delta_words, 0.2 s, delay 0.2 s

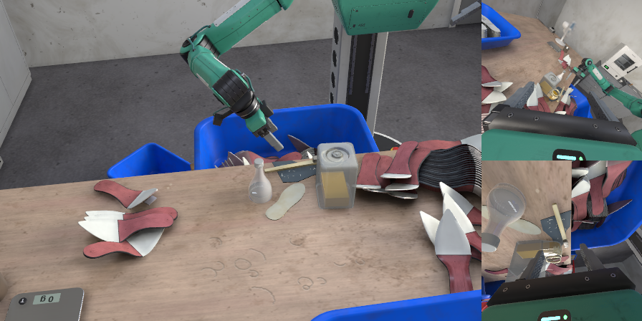R 41 842 1063, 53 84 7, -14 0 99, 73. L 498 562 1039, -89 35 -30, -43 -38 82, 110. Camera 967, -4 65 76, 100 6 0

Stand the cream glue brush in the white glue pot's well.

R right 3 down 14 near 4 ccw 4 tipleft 2 L right 0 tipaway 0
